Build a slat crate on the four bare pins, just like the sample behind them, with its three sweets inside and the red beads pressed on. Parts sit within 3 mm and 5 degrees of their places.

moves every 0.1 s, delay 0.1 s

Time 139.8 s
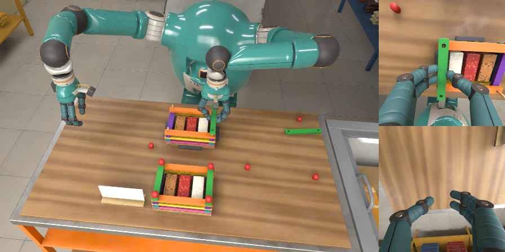C548 R409673416500600500487500401031t500476646i512524646m488523647e398631488 L518686428501600499401501510014t500517646i512485647m488486647e592624436

hold
hold
L500505500t500497499i500503499m500503499
L500509500t500499500i500501500m500501500
L500509500t500502500i500498500m500498500
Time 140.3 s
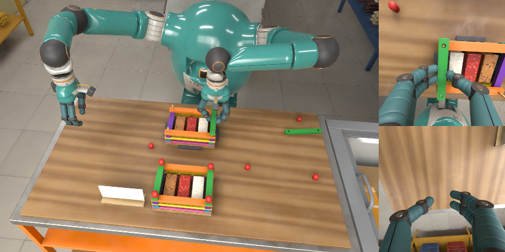C548 R409673416500600500487500401031t500476646i512524646m488523647e398631488 L518689428502600499401502510015t500517646i512485647m488485647e592625435

L500506500t500503500i500497500m500497500
L500503500t500504500i500496500m500496500
Lt500507500i500492500m500491500
Lt500505500i500494500m500493500
hold
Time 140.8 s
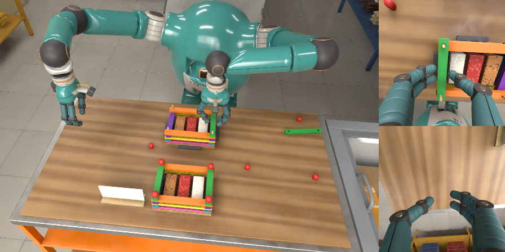C548 R409673416500600500487500401031t500476646i512524646m488523647e398631488 L518690428501600499401502510029t500524646i512478647m488478647e592626435

Lm500498499
hold
L500499500
L503493500
L509486500500501500500
L526484501500505500500
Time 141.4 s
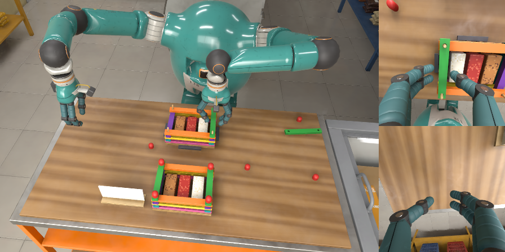C548 R409673416500600500487500401031t500476646i512524646m488523647e398631488 L519687428501600499401501510031t500525646i512477647m488476646e594625436

L543487502500511500500e542499516
L554492502501521500500e551504521
L558498502501529499500m500501500e553510524
L558502502500534499500e552514527
L558504502500535499500e550516531
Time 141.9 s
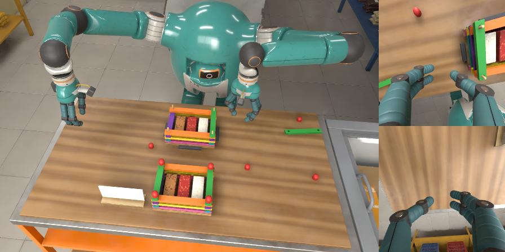C548 R409673416500600500487500401031t500476646i512524646m488523647e398631488 L547684429501600499413501550031t500525646i512477647m488476646e620629448

L557505502500536499500e546515536
L557507502500536499500e542515540
L557507502500536499500e538515543
L556509502500536499500
L554512503500533499500
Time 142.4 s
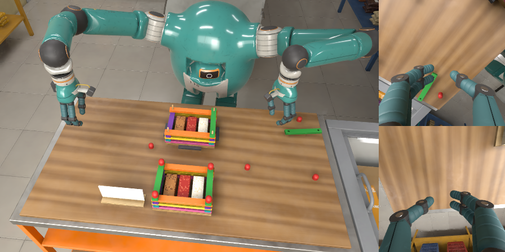C548 R409673416500600500487500401031t500476646i512524646m488523647e398631488 L578687431500600498463502593031t500525646i512477647m488477646e642637470

L552515502500529499500
L546521501500521499500
L538525501500512499500
L524524501
L510519500
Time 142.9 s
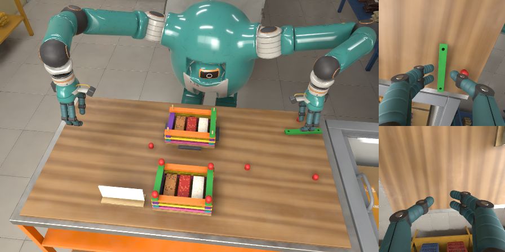C548 R409673416500600500487500401031t500476646i512524646m488523647e398631488 L600698432500600498494502600031t500525646i512477647m488477646e650641490

L502511500
hold
hold
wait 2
L499500500500501500500
hold
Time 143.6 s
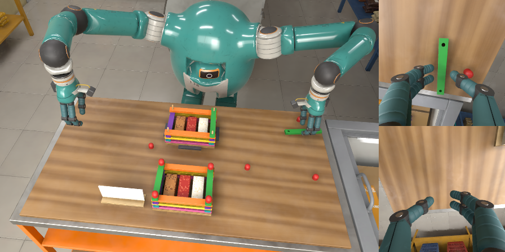C548 R409673416500600500487500401031t500476646i512524646m488523647e398631488 L601701432500600498494502600031t500525646i512477647m488477646e650641490

L500500500
hold
hold
L499505499t500494499i500506499m500505500
L499509499
L499510500t500494500i500506500
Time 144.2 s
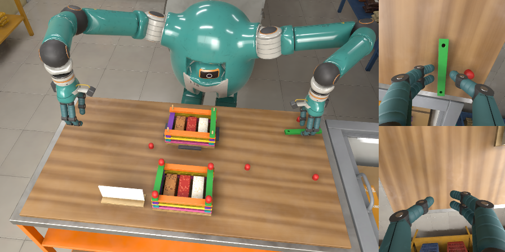C548 R409673416500600500487500401031t500476646i512524646m488523647e398631488 L601703432500600498495502600024t500521645i512480646m488480646e650641489

L499508500t500495500i500505500m500505500e501504499
L500504500t500496500i500504500m500505500
Lt500495500i500505500
L500502499t500498500i500505500m500505500
Li500501500m500501500
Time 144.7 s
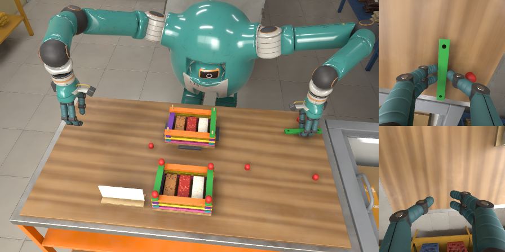C548 R409673416500600500487500401031t500476646i512524646m488523647e398631488 L601705432500600498495502600015t500518646i512485647m488485647e650642489

Lt500495498i500502499m500503499
Lt500494497i500503498
Lt500493497i500504498m500504498
Lt500493498
hold
Lm500503499
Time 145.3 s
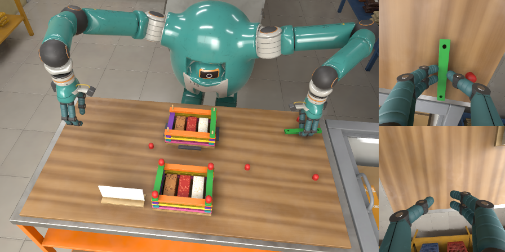C548 R409673416500600500487500401031t500476646i512524646m488523647e398631488 L601705432500600498495502600014t500518645i512486646m488486646e650642489

L500500499
L498495499
L493488499
L476481500499498500500
L460479501499496500500
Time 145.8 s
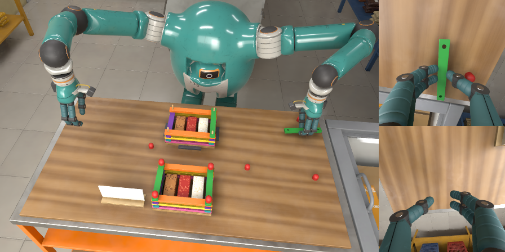C548 R409673416500600500487500401031t500476646i512524646m488523647e398631488 L598702432500600498494502600014t500517645i512486646m488485646e649641486

L449480500500490500500
L444482500500484500500
L441484500500479500500
L441486501500476501500e462484451
L440487501500475501500e458482455
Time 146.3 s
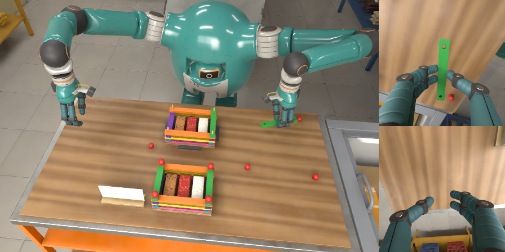C548 R409673416500600500487500401031t500476646i512524646m488523647e398631488 L569692432501600498468503595014t500517645i512486646m488485646e635635460

L441487500500474501500e453482459
L441488501500474501500e450484463
L441488501500474501500e446483469
L441489501500474501500e444485474
L441489500500475501500e445486480
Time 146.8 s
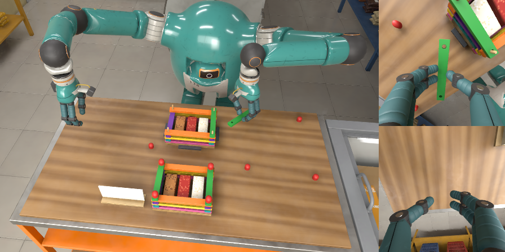C548 R409674416500600500487500401031t500476646i512524646m488523647e398631488 L537685432502600499428503570014t500517645i512486646m488485646e607626441

L442489501500476501500e444485486
L443490501500476501500e444485492
L444492501499476501500
L445493501499477501500
L446494501500480501500
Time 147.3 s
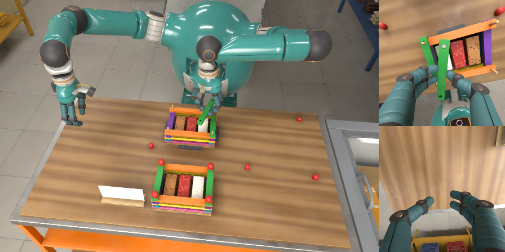C548 R409674416500600500487500401031t500476646i512524646m488523647e398631488 L505680432503600499405503531014t500517645i512486646m488485646e576619436

L448496500500484500500
L450499500500490500500
L455503501500494501500
L468508500e470504506
L483510500
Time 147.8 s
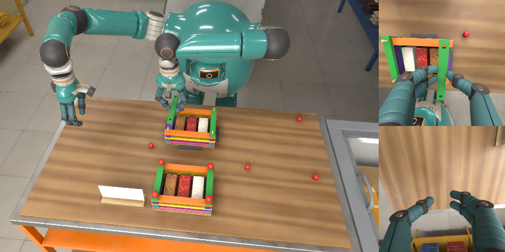C548 R409673416500600500487500401031t500476646i512524646m488523647e398631488 L479680433503600500400503509014t500517645i512486646m488485646e552620439

L493506500
hold
hold
hold
hold
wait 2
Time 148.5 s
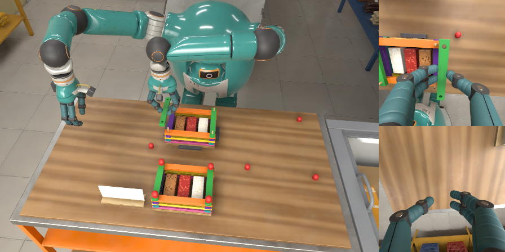C548 R409673416500600500487500401031t500476646i512524646m488523647e398631488 L476682432502600500400502509014t500517645i512486646m488485646e550621439

L503501500
L506503499
L509505498500499501500
L511506497
L508507498
L503508499501500500500
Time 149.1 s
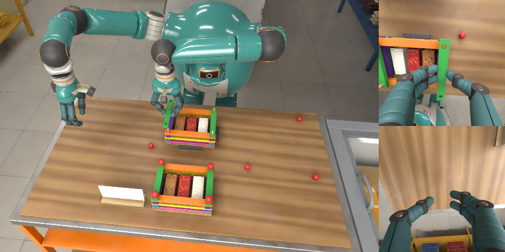C548 R409673416500600500487500401031t500476646i512524646m488523647e398631488 L480684431501600500400501509014t500517645i512486646m488485646e555622437

L500507500
L500505500
L500503500
hold
hold
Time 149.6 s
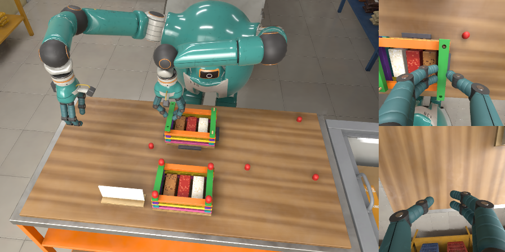C548 R409673416500600500487500401031t500476646i512524646m488523647e398631488 L480687431501600501400501509014t500517645i512485646m488485646e555623436

L500500500
L500501500t500496498i500503499
L500505500t500498500i500501500m500501500
L500509500t500501500i500499500m500499500
L500509500t500502500i500498500m500498500
L500506500t500503500i500496500m500496500
L500503500t500504500i500495500m500495500
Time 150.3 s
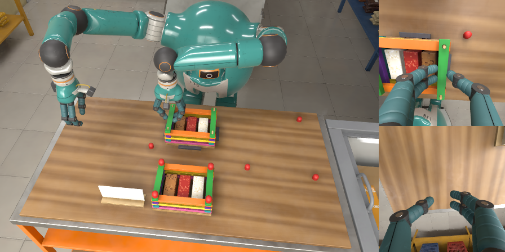C548 R409673416500600500487500401031t500476646i512524646m488523647e398631488 L481690432501600501400501509017t500519646i512484647m488484647e555624436

Lt500506500i500493500m500493500
Lm500495500
hold
hold
hold
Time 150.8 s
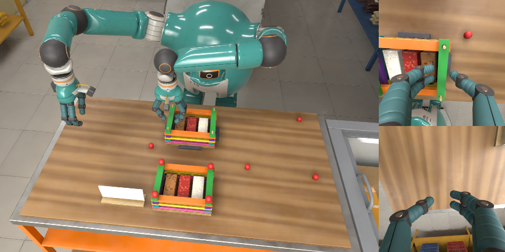C548 R409673416500600500487500401031t500476646i512524646m488523647e398631488 L481691432501600501400501509031t500525646i512477647m488477647e555625436

R505499500t500501500 L503492500
R513500499t500504499i500498500m500497500 L510483501
R528504499500498500500t500501500m500499500 L528478503
R541511498500497500500 L546478503
R550515497500495500500 L558481504e558486503
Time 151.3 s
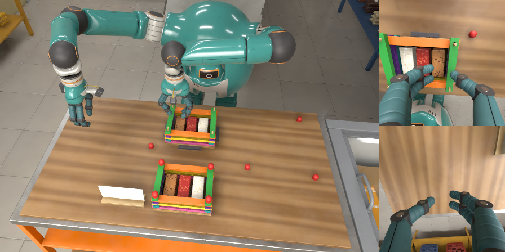C548 R420675416500600500489500401027t500477646i512522646m488522647e399631486 L492682432501600500400501509031t500525646i512477647m488477647e566620436

R554517497500494500500 L563486505500500500500e564489507
R555517498500494500500 L565491505e565496509
R553518498500493500500 L565493505500500500500e564501513
R551520497500493499500 L564494505
R548522498500494499500 L562495505
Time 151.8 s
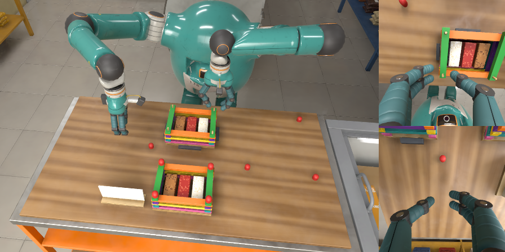C548 R449685414500600500501500400028t500477646i512522646m488522647e407633476 L526677435500600500400500509031t500525646i512477647m488477647e602618442

R541524498500496500500e517506482 L559496505
R533527498500498500500e516506484 L554497505
R520523499 L540498503
R508517500 L526499502
R501509500 L512500501
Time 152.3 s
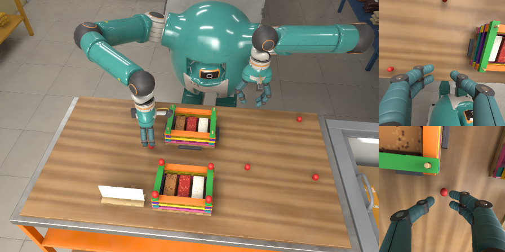C548 R464697413499600500505500400028t500477646i512522646m488522647e414636469 L551675438500600500400500509031t500525646i512477647m488477647e624625454

R500504500
hold
hold
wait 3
R500507499t500506500i500496500m500495500
R500513499
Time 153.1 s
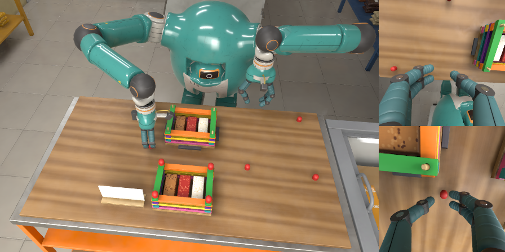C548 R464698413500600500505500400028t500477646i512522646m488522647e414637469 L552675438500600500400500509031t500525646i512477647m488477647e625625454

R500515500i500496500m500495500
R500512500t500505500i500496500m500495500
R501507500i500496500m500495500
Ri500496500
Rt500503499i500499500
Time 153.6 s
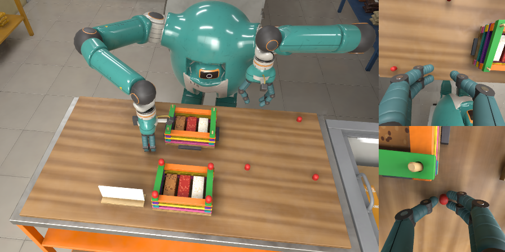C548 R464704413500600500505500400013t500485646i512516646m488514647e413640468 L552675438500600500400500509031t500525646i512477647m488477647e625625454

Rt500509497i500495498m500495498
Rt500513495i500492497m500492497
hold
Rt500508497
Rt500506497i500494498m500495498
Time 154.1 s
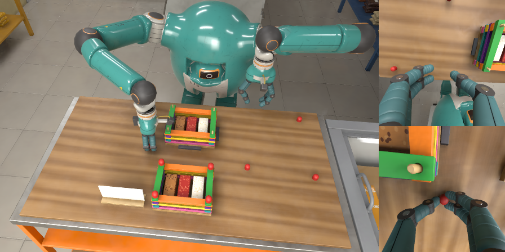C548 R464704413500600500505500400007t500489645i512514646m488511646e414640468 L552675438500600500400500509031t500525646i512477647m488477647e625625454

Rt500505498i500495499m500497499
Rt500504499i500496499
R499499500t500504499m500498499
R500494500t500503499
R501485500i500497499m500499500
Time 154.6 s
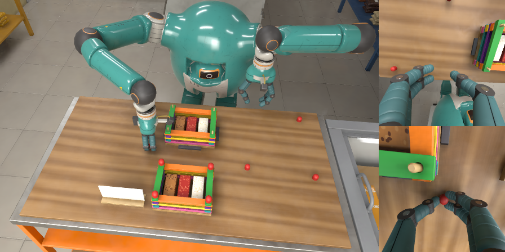C548 R464703413500600500505500400008t500488645i512515646m488512646e413639468 L552675438500600500400500509031t500525646i512477647m488477647e625625454

R506472503500502500500t500502499
R512462506500506500500i500498499e508478503
R521461510500509500500m500499499
R526466512500510500500t500502500
R522479510501507500500t500502499i500497499
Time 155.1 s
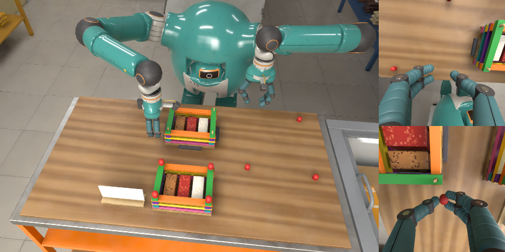C548 R472686417500600499493499400009t500487645i512515646m488512646e418630469 L552675438500600500400500509031t500525646i512477647m488477647e625625454

R515488507t500503499i500496499
R507496503
R502499501500500500500t500504499i500495499m500498500
hold
hold
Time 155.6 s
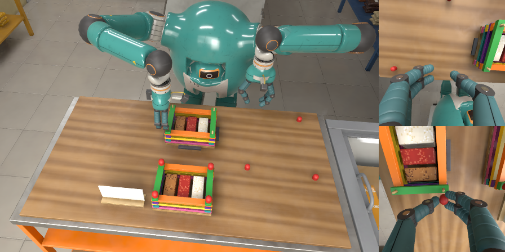C548 R476683419500600500491500400008t500488646i512514646m488512646e420628468 L552675438500600500400500509031t500525646i512477647m488477647e625625454

Rt500503499i500497499m500499500
Rt500502499i500498499
Rt500501499m500501500
Ri500499499
hold
